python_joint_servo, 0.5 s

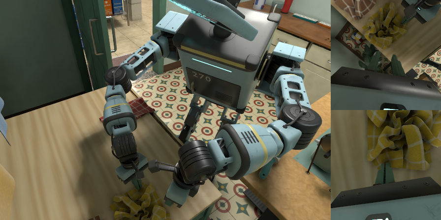R joints 101 16 -87 66 83 -69 -29, 610 -51 187, 6 25 -97, 97 -23 0, 2. L joints 123 20 -94 60 103 -81 -41, 653 116 364, 4 -21 -98, -99 -16 -1, 33. Torso joints 389. Base. Camera 927 235 974, -64 -37 -68, -53 85 4
right.servo_j([1.764, 0.286, -1.511, 1.148, 1.447, -1.197, -0.503])
right.gripper.move(0.002)
left.servo_j([2.151, 0.341, -1.632, 1.045, 1.793, -1.412, -0.715])
left.gripper.move(0.033)
torso.move(0.389)
base.move(0.000, 0.000, 0.000)

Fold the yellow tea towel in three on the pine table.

right.servo_j([1.785, 0.437, -1.510, 1.426, 1.423, -1.232, -0.370])
right.gripper.move(0.004)
left.servo_j([2.157, 0.310, -1.658, 1.057, 1.813, -1.393, -0.734])
left.gripper.move(0.028)
torso.move(0.387)
